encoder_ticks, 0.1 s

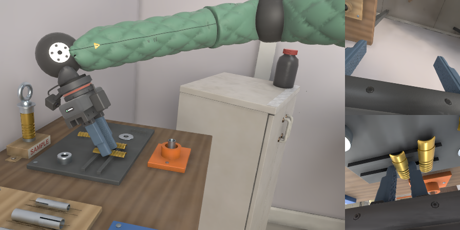R joints 87 55 -99 88 -74 102 36, 746 -421 21, -50 2 -87, -3 -100 0, 21. L joints 97 39 -87 89 95 -97 51, 867 189 238, 0 0 -100, 0 100 0, 110. Torso joints 559. Base. Camera 544 116 302, 12 -94 -33, -98 -16 9
3037,2671,919,3050,1200,3209,2453,21,3146,2487,1056,3060,3124,948,2626,110,559,0,0,2048

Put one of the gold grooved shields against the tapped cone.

3049,2674,910,3055,1206,3204,2453,16,3146,2487,1056,3060,3124,948,2626,110,560,0,0,2048
